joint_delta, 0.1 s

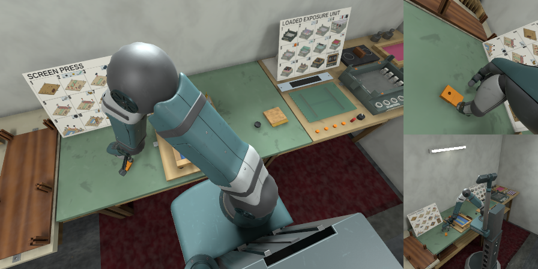R joints -43 35 126 -19 -4, 406 343 36, 3 -3 -100, 69 72 0, 26, tips 15 18 124, 15 75 125, 6 43 74. Torso joints 695. Base. Camera 3 150 766, 47 -18 -87, -35 -94 0

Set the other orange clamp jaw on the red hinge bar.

R497505500494496500t500501500m500500500 B500500500
